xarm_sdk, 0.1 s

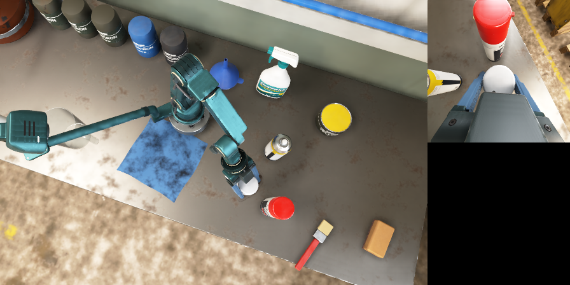R 327 56 1040, 48 14 -87, 29 -96 0, 60. Camera 322 -69 1913, -19 10 -98, 44 90 1
arm.set_servo_cartesian([326.5, 55.7, 1040.4, 179.8, -29.8, 16.8])
arm.set_gripper_position(639)

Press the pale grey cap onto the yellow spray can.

arm.set_servo_cartesian([324.2, 92.9, 1104.2, 180.0, -29.6, 22.7])
arm.set_gripper_position(602)
